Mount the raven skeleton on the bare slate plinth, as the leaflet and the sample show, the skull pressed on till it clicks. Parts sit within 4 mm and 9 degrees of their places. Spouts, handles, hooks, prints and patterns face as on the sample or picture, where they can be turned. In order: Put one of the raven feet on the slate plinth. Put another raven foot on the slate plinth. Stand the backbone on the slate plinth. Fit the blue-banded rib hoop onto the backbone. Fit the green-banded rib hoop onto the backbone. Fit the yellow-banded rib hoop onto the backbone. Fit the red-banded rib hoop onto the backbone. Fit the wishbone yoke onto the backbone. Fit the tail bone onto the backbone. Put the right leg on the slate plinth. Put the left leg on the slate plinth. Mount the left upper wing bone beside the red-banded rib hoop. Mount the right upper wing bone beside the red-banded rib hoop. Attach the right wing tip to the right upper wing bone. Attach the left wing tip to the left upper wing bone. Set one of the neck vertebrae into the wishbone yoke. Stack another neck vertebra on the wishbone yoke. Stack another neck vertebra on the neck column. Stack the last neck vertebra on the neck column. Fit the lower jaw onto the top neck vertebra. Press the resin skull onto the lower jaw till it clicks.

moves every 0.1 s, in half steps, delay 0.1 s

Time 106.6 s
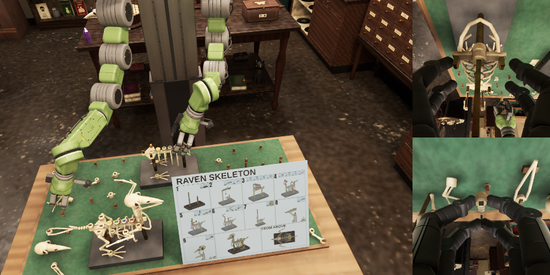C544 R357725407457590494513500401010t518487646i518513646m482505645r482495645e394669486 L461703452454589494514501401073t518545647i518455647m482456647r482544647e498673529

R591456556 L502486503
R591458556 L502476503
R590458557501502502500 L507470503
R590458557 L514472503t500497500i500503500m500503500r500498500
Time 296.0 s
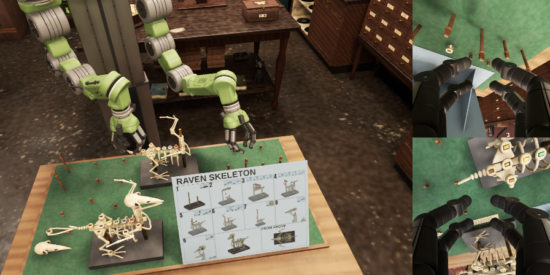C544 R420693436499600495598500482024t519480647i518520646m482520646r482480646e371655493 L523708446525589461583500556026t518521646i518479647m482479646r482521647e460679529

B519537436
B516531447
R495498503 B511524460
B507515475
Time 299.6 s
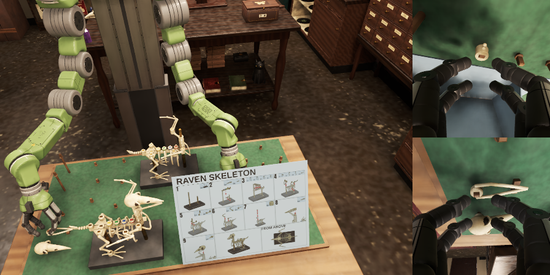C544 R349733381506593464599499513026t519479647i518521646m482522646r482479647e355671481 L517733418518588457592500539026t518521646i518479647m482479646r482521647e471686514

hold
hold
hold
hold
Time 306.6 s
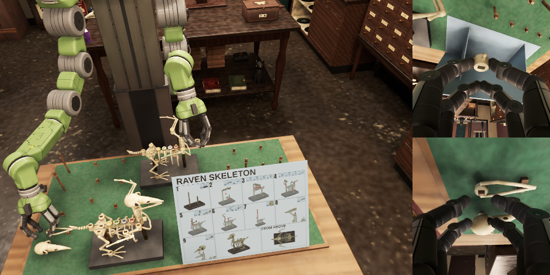C544 R348733380505593463599500513026t519479647i518521646m482522646r482479647e354671480 L483676426520588458590500543013t518515646i518485646m482494646r482504646e462671510

L441486588500506500500
Re501502497 L440488589500506500500e483490583
Re501504497 L450492575e489484577
L463498558503502501500
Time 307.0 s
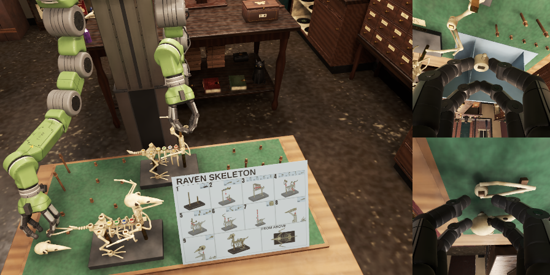C544 R348733380506593463599499513026t519479647i518521646m482522646r482479647e354671480 L472673442519588456592500540013t518515646i518485646m482494646r482504646e458672526

L478514533503502501500
L491524512
L499520503
hold
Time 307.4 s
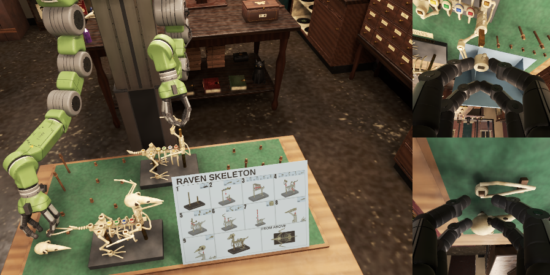C544 R348733380506593463599499513026t519479647i518521646m482522646r482479647e354672480 L466675450518588456592500538013t518515646i518485646m482494646r482504646e457672534

L500500504
hold
hold
hold
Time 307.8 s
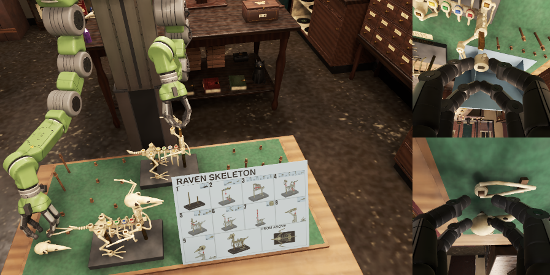C544 R348733380505593463599499513026t519479647i518521646m482522646r482479647e354672480 L466676450518588457592500538013t518515646i518485646m482494646r482504646e457672535

L501506502
L501510502
L501514502
L501514502
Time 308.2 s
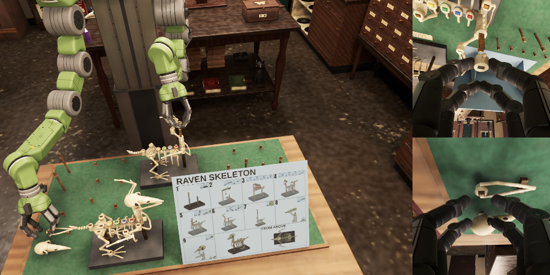C544 R348733380505593463599499513026t519479647i518521646m482522646r482479647e354672480 L466677450518588457592500538013t518515646i518485646m482494646r482504646e457673535

L499514503
L499516503
L499518503
L501522502
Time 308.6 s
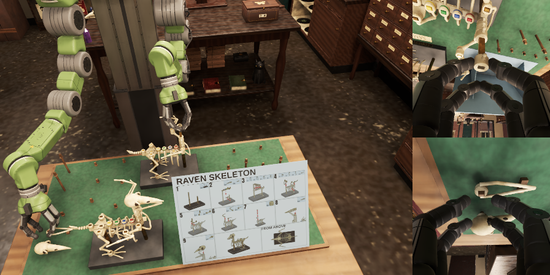C544 R348733380505593463599499513026t519479647i518521646m482522646r482479647e354672480 L466681450518588457592500538013t518515646i518485646m482494646r482504646e457675536

L502532503
L502540503
L501536502
L501524502
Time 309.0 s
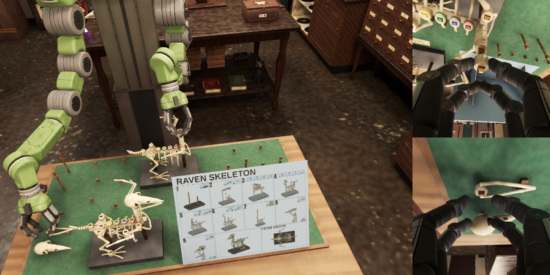C544 R348733380505593463599499513026t519479647i518521646m482522646r482479647e354672480 L466687450518588457592500538013t518514646i518485646m482494646r482504646e458679538

hold
hold
L501500502
hold
R501500502 Lt500486494i500522490m500521489r500479488
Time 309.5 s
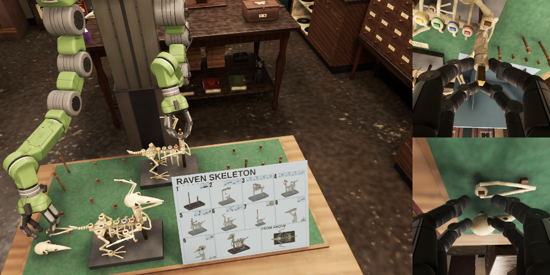C544 R348733380505593463599499513026t519479647i518521646m482522646r482479647e354672480 L466690450518588457592500538013t518514646i518485646m482494646r482504646e458680539

R501508502 Lt500495499i500508498m500507497r500492497
R499518503 Lt500501500i500499500m500499500r500501500
R500522504 Lt500501500i500499500m500499500r500501500
R501520502498500501500 L501500502t500502499i500499499m500499499r500502499
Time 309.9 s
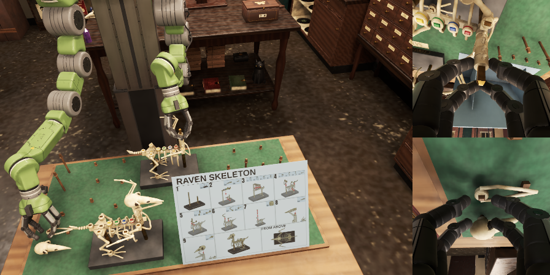C544 R348736380506593463599499513026t519479647i518521646m482522646r482479647e354672480 L466690450518588457592500538017t518516646i518483646m482492646r482505647e458680539

R501512502 Lt500502499i500498499m500498499r500502499
R501504502 Lt500506500i500495500m500493500r500507500
Li500494501m500489501r500513501
Rt500503500i500497500m500498500r500503500 Lt500503501i500496501m500490501r500512501
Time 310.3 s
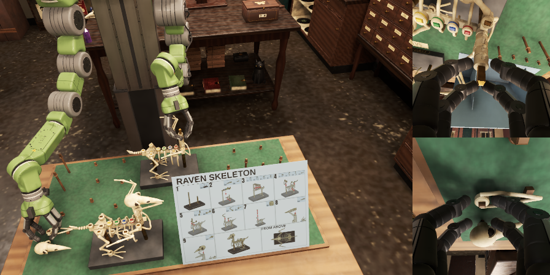C544 R348738380505593463599500513026t519479647i518521646m482522646r482479647e354673480 L466690450518588457592500538024t518520646i518480646m482488646r482510646e458680539

Rt500505500i500495500m500495500r500505500 Lt500500501i500500501r500509500
Rt500505500 Lt500499501m500497500r500504500
Rt500505500i500495500m500495500r500505500 Lt500499500m500498500
Rt500505500i500499500m500495500r500505500
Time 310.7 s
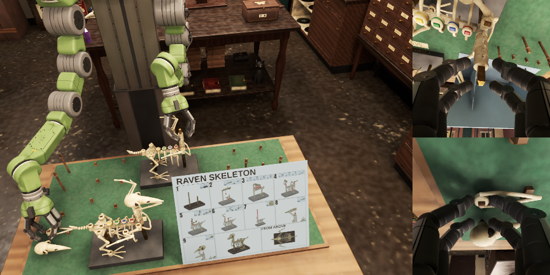C544 R348738380505593462599500513018t519484647i518518647m482517646r482483647e354673480 L466690450518588457592500538027t518522647i518478647m482480646r482520647e458680539

Rt499500500m500495500r500505500
Rt500500499i500500499m500495500r500505500
Rm500495500r500505500
Rm500495500r500505500
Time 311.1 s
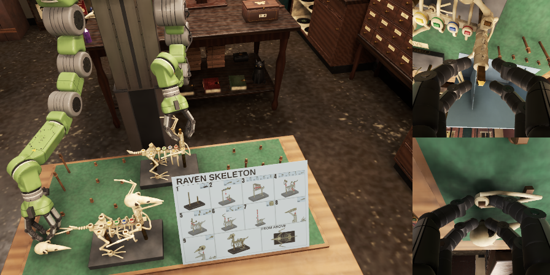C544 R348738380505593462599500513018t518484647i518518647m482512647r482488647e354673480 L466690450518588457592500538026t518521646i518479647m482479647r482520647e458680539

Rm500495500r500505500
Ri500501500m500495500r500505500
Rt500503499i500495499m500496498r500505498
Rt500511496i500484494m500486492r500515492
Rt500518492i500474488m500476485r500524485
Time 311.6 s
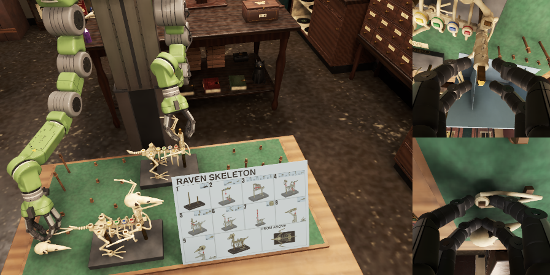C544 R348738380505593462599500513018t519485646i518518646m482507647r482493647e354673480 L466690450518588457592500538026t518521646i518479647m482479647r482520647e458680539

Rt500520491i500472487m500474484r500526484
R501492502r500526484
R501484502i500473487
R499474503
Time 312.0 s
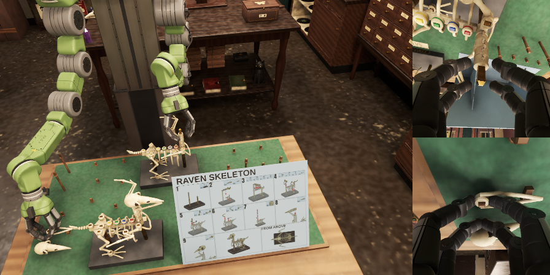C544 R348738380505593462599500513013t519487646i518516646m482505645r482495645e354673480 L466690450518588457592500538026t518521646i518479647m482479647r482520647e458680539

R500470504
R503466505
R514464510 L499496503
R537462522 L499484503
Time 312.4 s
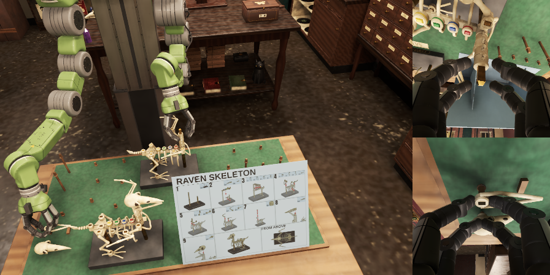C544 R348733380505593462599500513013t519487646i518516646m482505645r482495645e354672481 L466690450518588457592500538026t518521646i518479647m482479647r482520647e458680539

R561462538 L504468502i500502499r500499500
R581458547 L511458495t500499500i500501499m500501500
R589454553 L522456486i500501500
R595454554 L542452469
